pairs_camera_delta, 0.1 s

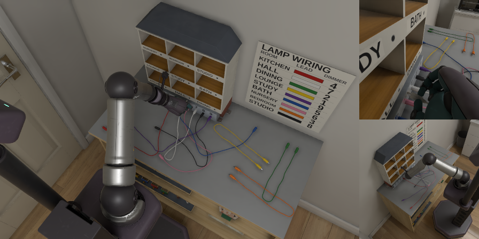R 25 -68 1517, 30 8 95, 86 41 -30, 0, tips 18 35 106, 19 56 108, 7 45 62, -10 43 56, -22 42 51. Base. Camera 1327, -5 -52 -85

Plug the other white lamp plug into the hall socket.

position x=+6 y=-3 z=+5 rotation rx=-0.1 ry=-0.8 rz=-1.3 grip=-1 thumb thumb_x=+1 thumb_y=+7 thumb_z=-3 index index_x=+1 index_y=-8 index_z=-5 middle middle_x=+0 middle_y=+0 middle_z=+0 ring ring_x=+0 ring_y=+0 ring_z=+0 little little_x=+0 little_y=+0 little_z=+0 | base forward=+0 left=+0 turn_left=+0.0
